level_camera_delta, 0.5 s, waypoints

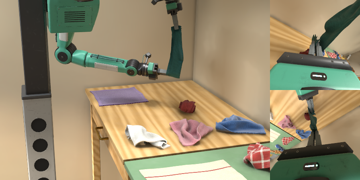R 208 290 1989, 21 98 -6, 23 2 97, 4. L 190 529 1980, 97 10 -21, -11 -59 -80, 4. Base. Camera 846, 0 30 95, 100 0 0

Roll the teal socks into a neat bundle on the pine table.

R500506500500499501499 L500500499538505491498 B500500500
